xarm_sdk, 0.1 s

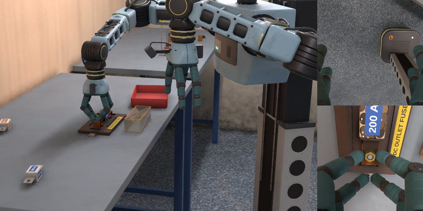R 511 -133 902, 0 0 -100, -93 38 0, 14, tips 19 -15 130, 19 15 131, -19 8 128, -19 -9 128. L 362 360 1105, 0 0 -100, 0 -100 0, 112, tips 19 66 131, 19 -66 131, -19 -66 131, -19 66 131. Base. Camera 710 1544 1466, -23 -93 -30, -97 24 0
right.set_servo_cartesian([511.2, -132.8, 902.4, 179.8, -0.1, -112.2])
right.set_gripper_position(106)
right.move_thumb(18.6, -15.3, 130.4)
right.move_index(18.6, 14.8, 130.7)
right.move_middle(-18.6, 7.9, 128.5)
right.move_ring(-18.6, -8.9, 128.5)
left.set_servo_cartesian([361.8, 360.0, 1105.3, -180.0, 0.1, 0.0])
left.set_gripper_position(850)
left.move_thumb(18.6, 66.1, 131.0)
left.move_index(18.6, -66.1, 131.1)
left.move_middle(-18.6, -66.1, 131.1)
left.move_ring(-18.6, 66.1, 131.0)
base.move(0.0, 0.0, 0.0)

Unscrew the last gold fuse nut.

right.set_servo_cartesian([520.4, -140.3, 902.9, 179.9, -0.2, -152.2])
right.set_gripper_position(98)
right.move_thumb(18.6, -15.2, 130.3)
right.move_index(18.6, 14.7, 130.6)
right.move_middle(-18.6, 7.7, 128.7)
right.move_ring(-18.6, -8.7, 128.6)
left.set_servo_cartesian([362.0, 360.0, 1105.5, -179.9, 0.1, 0.0])
